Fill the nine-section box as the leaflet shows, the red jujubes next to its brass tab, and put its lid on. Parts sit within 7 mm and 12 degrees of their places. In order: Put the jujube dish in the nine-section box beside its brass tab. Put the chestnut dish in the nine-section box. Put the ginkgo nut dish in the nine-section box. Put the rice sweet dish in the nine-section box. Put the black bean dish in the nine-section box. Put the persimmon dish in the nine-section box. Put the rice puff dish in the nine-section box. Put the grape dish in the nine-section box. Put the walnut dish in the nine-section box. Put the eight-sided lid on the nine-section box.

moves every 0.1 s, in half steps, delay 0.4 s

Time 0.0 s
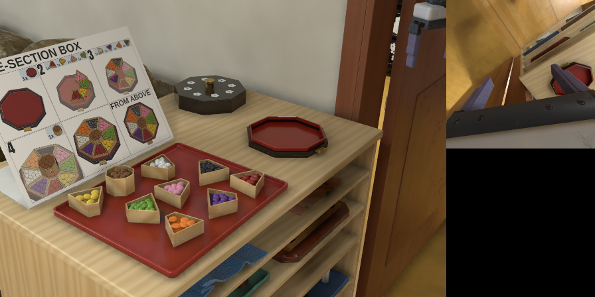C527 R616599550501600500413501450110e688565501

hold
B504498505
B515494517
B530489533
B544485548
B554482560
B559480566
B559480565
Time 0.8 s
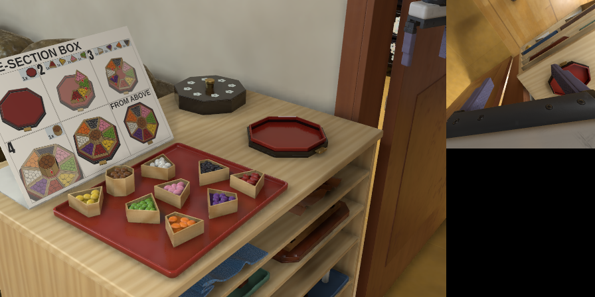C527 R614599550501600500414501449110e686565503

B554482559
B545485549
B531490535
B515495518
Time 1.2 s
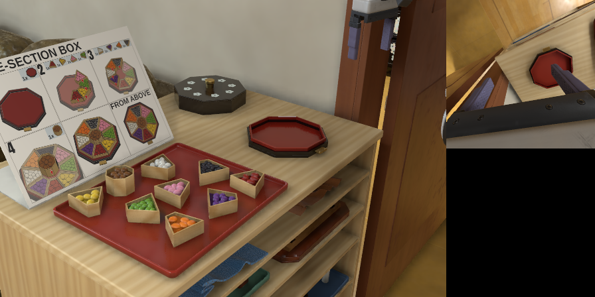C527 R585599563501600500423501436110e665565527

hold
hold
hold
hold
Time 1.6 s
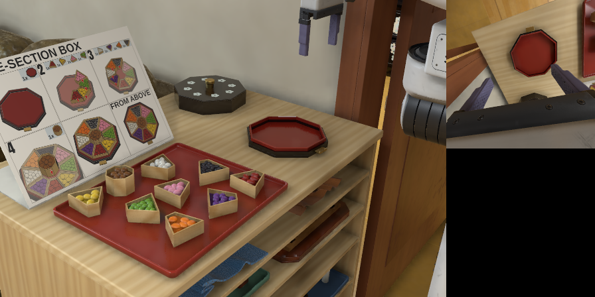C527 R556600572501600500433501425110e641565547

hold
hold
R490508485500506500462
R479518468500514500500
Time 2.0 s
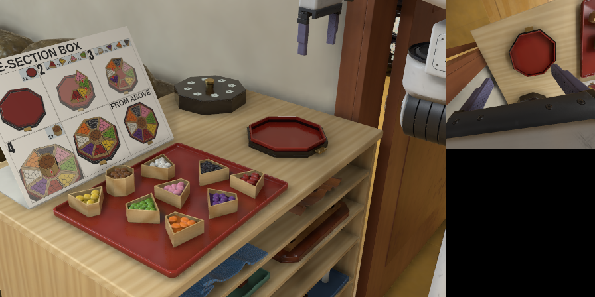C527 R556599571501600500434501425110e640565547

R466526450500538500500
R461530441500564500500
R461532438500582500500
R463530440500590500500e480484504
R464528444498592501500e476508518
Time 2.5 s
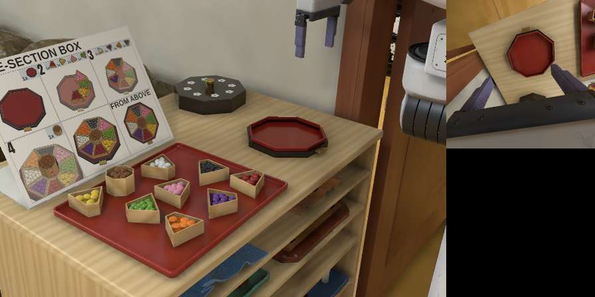C527 R554601569501600500430501428102e639565548

R464528444498592501500e471514522
R465530446498592501500e468514521
R464530444500592500500e464514522
R464530444498592501500e460510521
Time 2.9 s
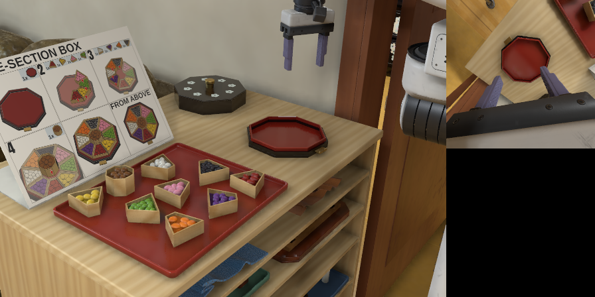C527 R547607557501600501404501471072e636560547

R464528444498592501500e458514522
R465528446498592501500e455512522
R465530446500592500500e451514523
R465530446500592500500e448516522
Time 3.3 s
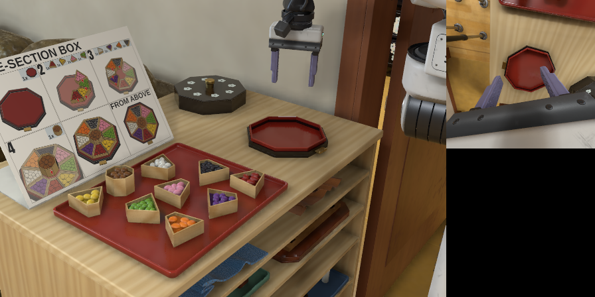C527 R540613546501600500406501533072e630563552

R464530444500592500500e447508518
R464530444498592501500e443510516
R464530444500592500500e442500512
R464532444498592501500e435512513
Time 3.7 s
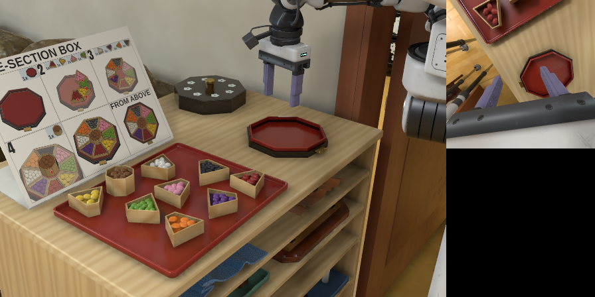C527 R533619535501600500444500583072e621565556

R465534446500592500500e435506510
R464540444500588500500e431500505
R464544444500578500500e426516508
R470542455500552500500e437524509
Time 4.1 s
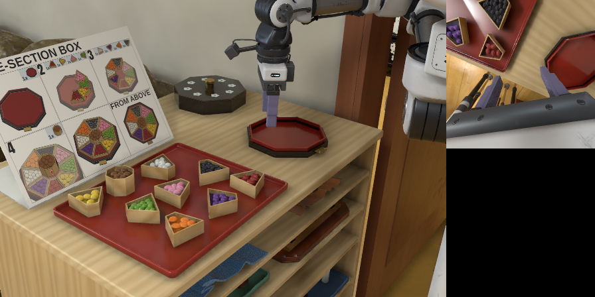C527 R526625524500600500503500600072e609566559

R481538469498526501500
R491522486500510500500
R498508494
hold
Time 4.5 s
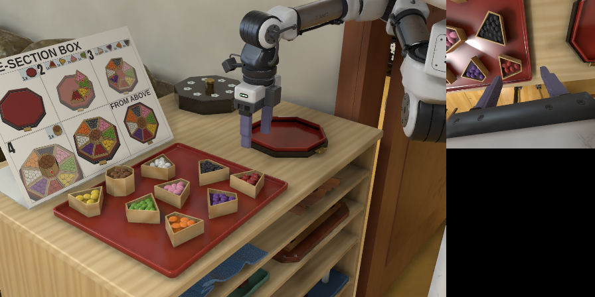C527 R519633513500600500559499581072e595567561

hold
hold
R503514497
R505532493
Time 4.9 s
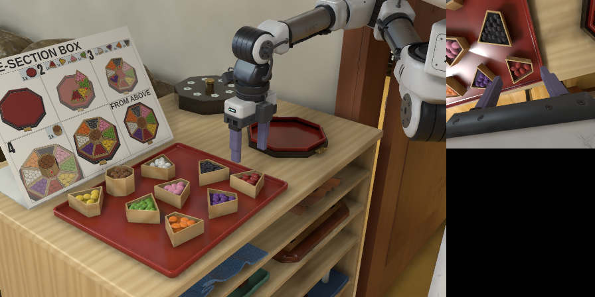C527 R516638509500600500568499573072e589570562

R506548492500498500500
R506554492
R505548496
R502536499
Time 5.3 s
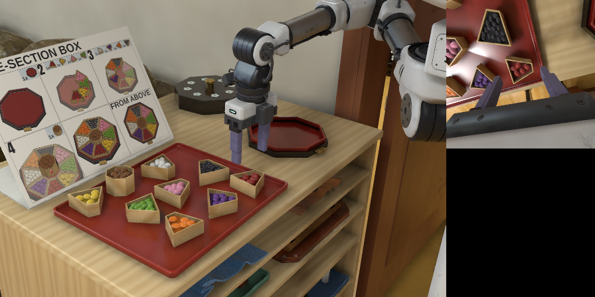C527 R517639508500600500568500573072e589570562

R500526500
R500520500
R500512500
hold
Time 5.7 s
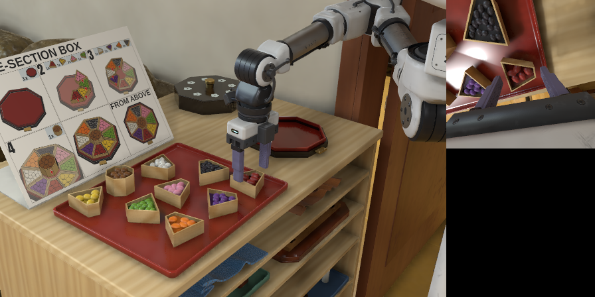C527 R518649507500600500568500574072e587574563

hold
R500500500500500500481
hold
hold
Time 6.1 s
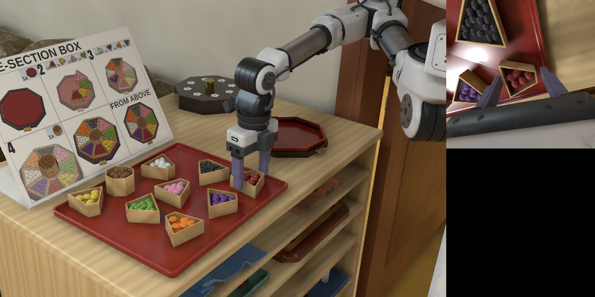C527 R518652507500600500568500574072e587576563

hold
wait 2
R500496500
R500480500
R503458503500498500500
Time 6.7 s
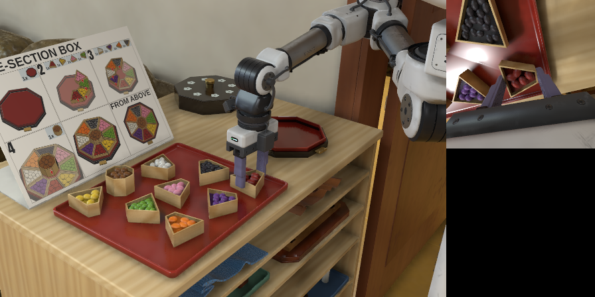C527 R518653507500600500568500574057e586576563

R511430517500494500500
R524418535500486500500e563476497
R543432563500460500500e595502501
R558458585500432500500
R565482597500414500500
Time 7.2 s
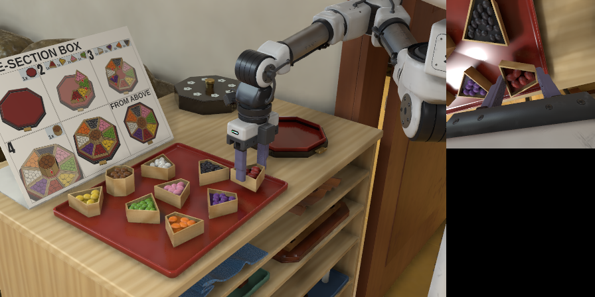C527 R518647508500600500567500574057e588574563

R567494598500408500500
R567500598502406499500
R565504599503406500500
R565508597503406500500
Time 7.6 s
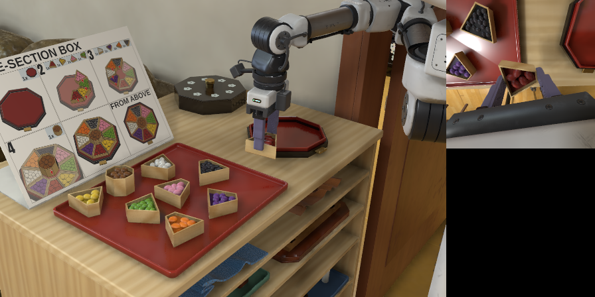C527 R527635521500600500540500592057e604574562

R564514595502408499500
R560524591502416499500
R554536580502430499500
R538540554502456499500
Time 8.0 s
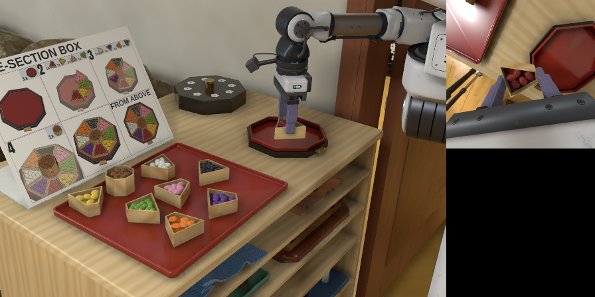C527 R540635540499600500477500597057e626584559

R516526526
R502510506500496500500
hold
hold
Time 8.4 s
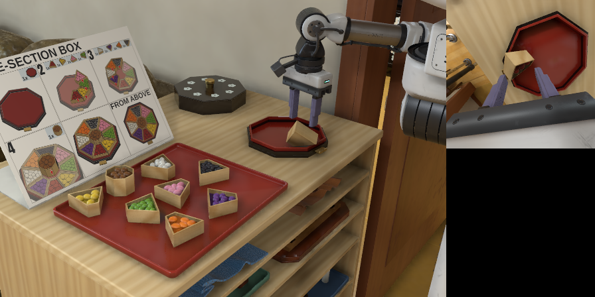C527 R551640557500600500430500572053e640593554

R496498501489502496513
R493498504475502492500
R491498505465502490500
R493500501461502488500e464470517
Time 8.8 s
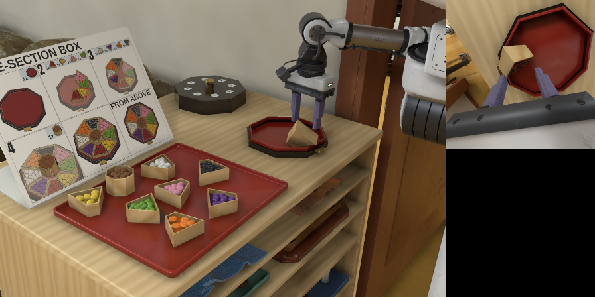C527 R552643559500600499427500569053e642595553

R493500498461504488500e462456516
R493498501463504487500e463458515
R493500501463504490500e460470515
R493504501463504490500e462480514
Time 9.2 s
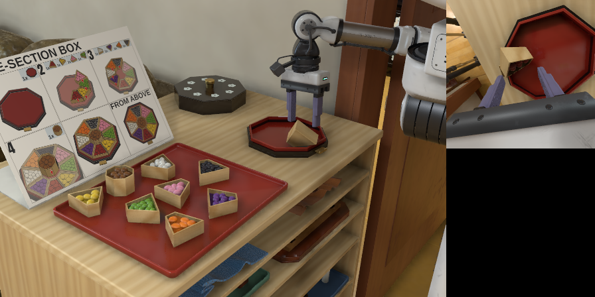C527 R551642559505598482429516568066e638596555

R494502500463504490500
R494504500463504490500e456500516
R493506501465504490500e459498513
R491506502471504490500e458490512
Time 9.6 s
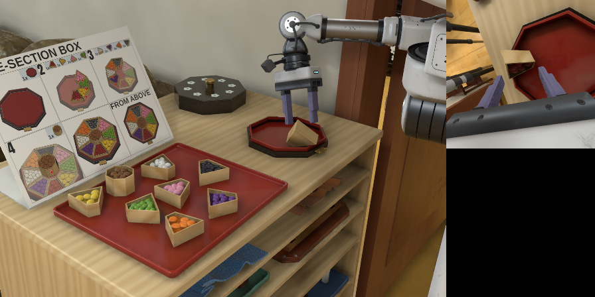C527 R549642559512590457433539563066e630588558

R496504501482502494500e472496507
R498502501
hold
hold
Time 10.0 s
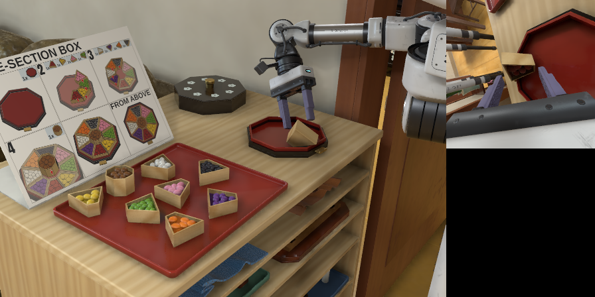C527 R548643559516575436438558553066e622587561

hold
R502502499
R502504496
R503508495
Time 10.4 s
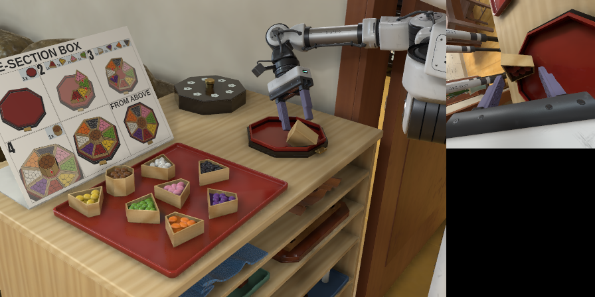C527 R548643560517571432440562550066e618587562

R504508492498500501500
R505508493498502501500
R504508492
R502508493
R502508493
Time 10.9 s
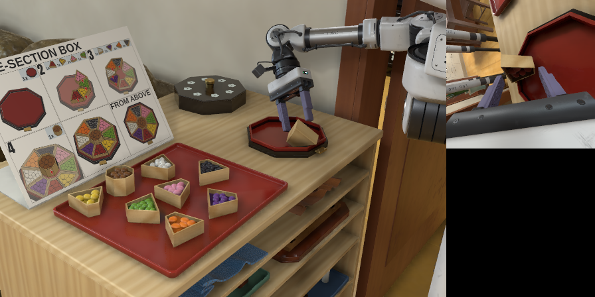C527 R548644559517571432440562550066e619587562

R502508493
R502508493498502501500
R501506492
R502506493
